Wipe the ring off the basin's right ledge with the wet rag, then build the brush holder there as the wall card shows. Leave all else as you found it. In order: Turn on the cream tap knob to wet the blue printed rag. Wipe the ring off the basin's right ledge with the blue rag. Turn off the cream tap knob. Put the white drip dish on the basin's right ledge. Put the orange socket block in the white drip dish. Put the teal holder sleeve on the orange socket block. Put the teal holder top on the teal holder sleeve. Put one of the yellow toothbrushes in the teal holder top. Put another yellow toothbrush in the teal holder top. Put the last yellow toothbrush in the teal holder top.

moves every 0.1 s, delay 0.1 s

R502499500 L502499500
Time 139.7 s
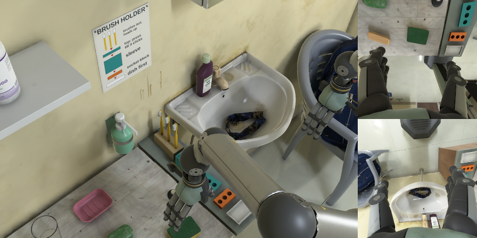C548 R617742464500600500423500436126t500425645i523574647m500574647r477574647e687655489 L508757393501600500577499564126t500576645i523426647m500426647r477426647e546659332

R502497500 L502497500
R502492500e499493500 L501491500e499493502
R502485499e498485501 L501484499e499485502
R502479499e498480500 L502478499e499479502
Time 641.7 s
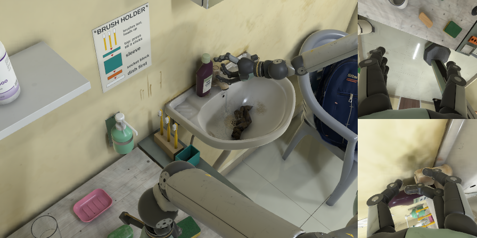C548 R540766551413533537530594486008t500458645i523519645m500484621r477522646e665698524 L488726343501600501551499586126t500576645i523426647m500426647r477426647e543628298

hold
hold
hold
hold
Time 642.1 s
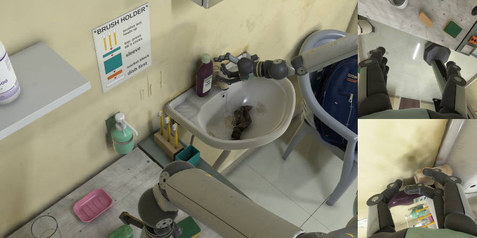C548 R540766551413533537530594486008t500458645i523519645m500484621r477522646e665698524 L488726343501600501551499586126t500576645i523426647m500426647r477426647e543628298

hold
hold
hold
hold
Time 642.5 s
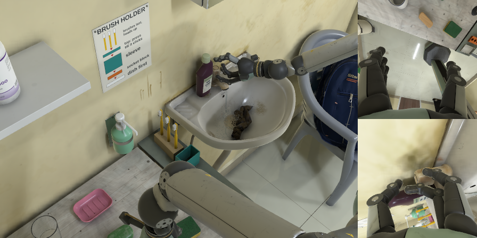C548 R540766551413533537530594486008t500458645i523519645m500484621r477522646e665698524 L488726343501600501551499586126t500576645i523426647m500426647r477426647e543628298

hold
hold
hold
hold
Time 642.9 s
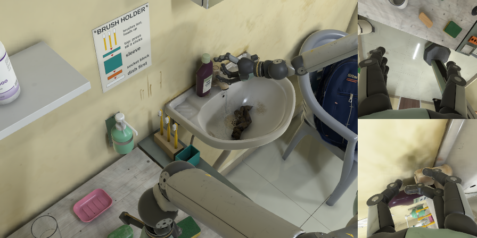C548 R540766551413533537530594486008t500458645i523519645m500484621r477522646e665698524 L488726343501600501551499586126t500576645i523426647m500426647r477426647e543628298

hold
hold
hold
hold
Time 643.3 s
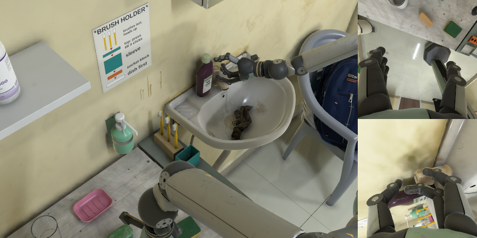C548 R540766551413533537530594486008t500458645i523519645m500484621r477522646e665698524 L488726343501600501551499586126t500576645i523426647m500426647r477426647e543628298

hold
hold
hold
hold
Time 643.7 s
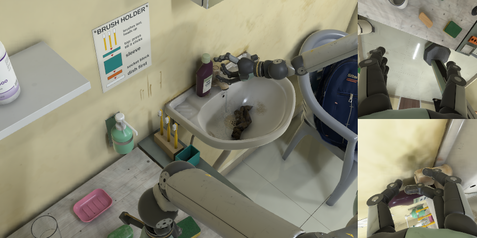C548 R540766551413533537530594486008t500458645i523519645m500484621r477522646e665698524 L488726343501600501551499586126t500576645i523426647m500426647r477426647e543628298

hold
hold
hold
hold
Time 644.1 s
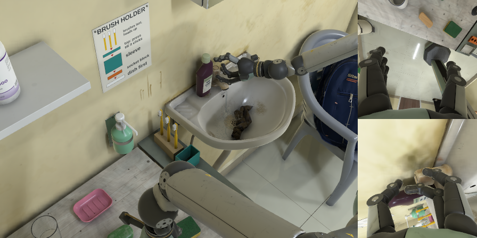C548 R540766551413533537530594486008t500458645i523519645m500484621r477522646e665698524 L488726343501600501551499586126t500576645i523426647m500426647r477426647e543628298

hold
hold
hold
hold
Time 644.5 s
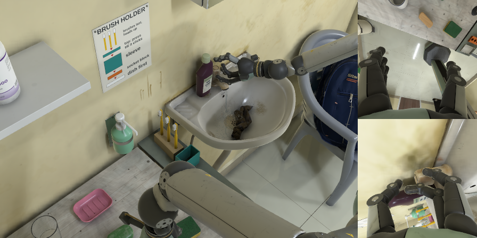C548 R540766551413533537530594486008t500458645i523519645m500484621r477522646e665698524 L488726343501600501551499586126t500576645i523426647m500426647r477426647e543628298

hold
hold
R495496502
R497496501
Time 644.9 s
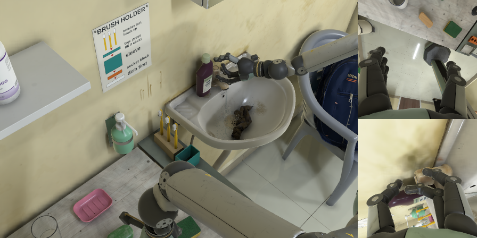C548 R540766551413533537530594486008t500458645i523519645m500484621r477522646e665698524 L488726343501600501551499586126t500576645i523426647m500426647r477426647e543628298

R499497500
R500497499501497502500
R500497501501492502500i500507500r500502502
R499497502501486502500i500510500r500501502
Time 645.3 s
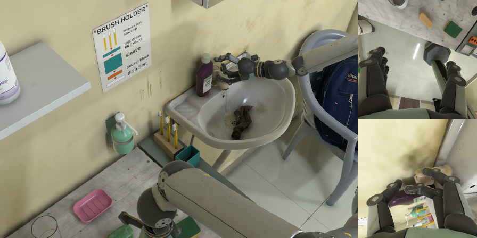C548 R540766551413532536530595487008t500458645i523518646m500484621r477521645e666698524 L488726343501600501551499586126t500576645i523426647m500426647r477426647e544628298

R499497503501484501500r500501502
R500499503501483500500i500512502r500501502
R500499503501483500500i500509502r500501502
R500499503501484501500i500503502
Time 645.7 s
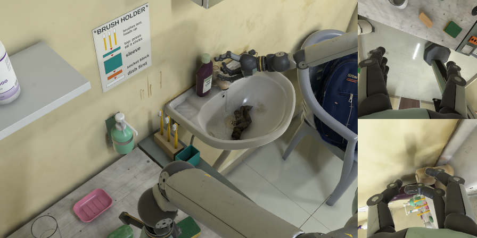C548 R540765552406531516531595494008t500458645i523526646m500484621r477522647e667697524 L488726343501600501551499586126t500576645i523426647m500426647r477426647e544628298

R500499503500484501500i500491500r500501499
R499500503500484500500r500502498
R499499502501483500500i500490499r500504498
R498498501501484501500i500493499r500503498
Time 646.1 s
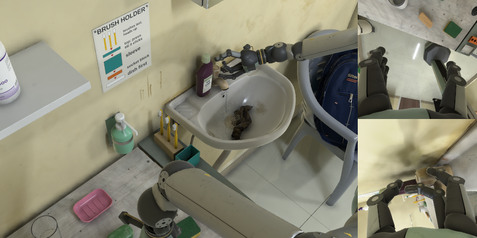C548 R540765553405531493531595502008t500458645i523527647m500484621r477523647e663698524 L488726343501600501551499586126t500576645i523426647m500426647r477426647e544628298

R497498499500491500500i500494499
R496498497500497500500r500499500
R494497496
R492497495
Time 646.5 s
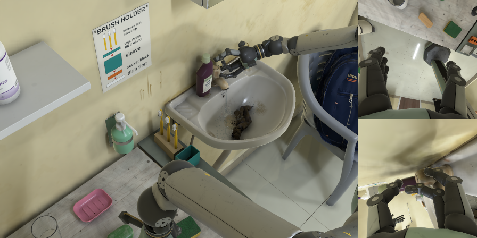C548 R540765554407531479531595506008t500458645i523523647m500484621r477525645e658700524 L488726344501600501551499586126t500576645i523426647m500426647r477426647e544628298

R490497495
R489497495
Rr500498502
Rr500494502
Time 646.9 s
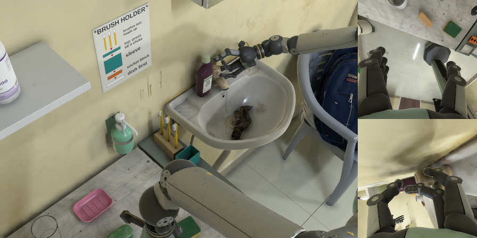C548 R540766554408532480532595506008t500458645i523522646m500484621r477524645e657700524 L489726344500600500551499586126t500576645i523426647m500426647r477426647e544628298

R490497495501503502500
R490497494501506502500r500493502e498498501
R489495494500508503500
R489495495500508503500
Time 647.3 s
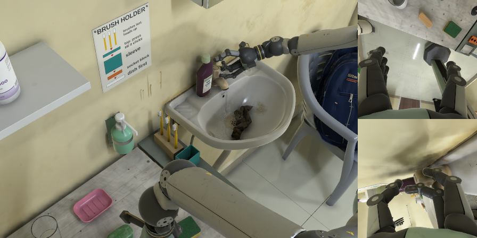C548 R540766554407533484533594505008t500458645i523520646m500484621r477522646e658698524 L489726344500600500551499586126t500576645i523426647m500426647r477426647e544628298

R488495495500508503500
R488495495501508503500
R487494496501508503500
R487494496500508503500
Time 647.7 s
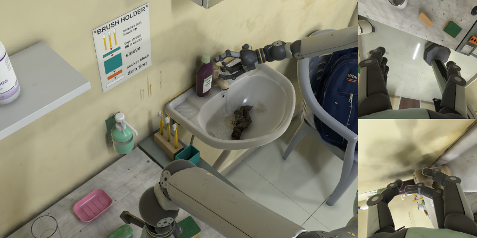C548 R540766553406533494533594502008t500458645i523520646m500484621r477522647e662697524 L489726343500600501551499586126t500576645i523426647m500426647r477426647e544628298

R487494496500509503500
R487495496501509503500
R486496497501509504500
R486496497501509504500r500500499
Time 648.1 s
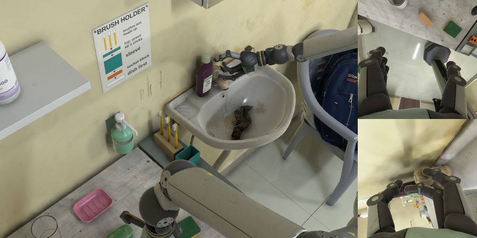C548 R540766553406534505534594498008t500458645i523520646m500484621r477523647e664696524 L489726343500600501551499586126t500576645i523426647m500426647r477426647e544628298

R487496498501509504500r500502498
R487496499501509503500r500503498
R487497499500509503500
R488498499501509504500
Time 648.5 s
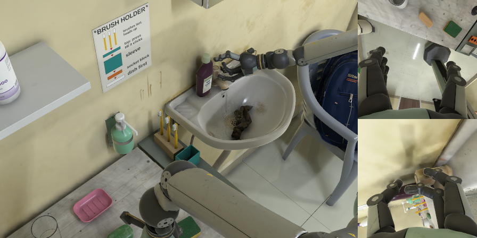C548 R540765552407534516533594494008t500458645i523522647m500484621r477524646e666696524 L489726343500600501551499586126t500576645i523426647m500426647r477426647e544628298

R488499499501509504500r500496502
R488500499501509504500
R488500500501509504500
R488498501501509504500r500499502
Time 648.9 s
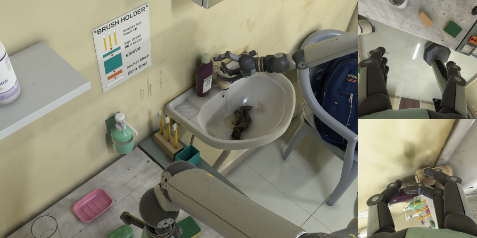C548 R540765552410534526532594490008t500458645i523521646m500484621r477523645e666697524 L489726343500600501551499586126t500576645i523426647m500426647r477426647e544628298

R488498502502509503500r500499502
R488497502502509503500r500497502
Rr500496502
R489497504501503504500
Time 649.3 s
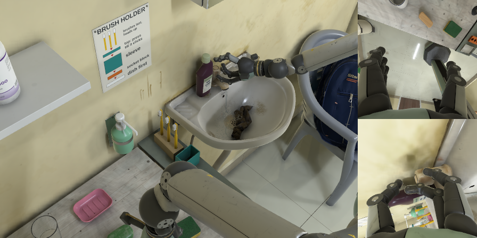C548 R540766551413534537531594487008t500458645i523520646m500484621r477521645e665698524 L489726343500600501551499586126t500576645i523426647m500426647r477426647e544628298

Rr500497502
hold
hold
hold
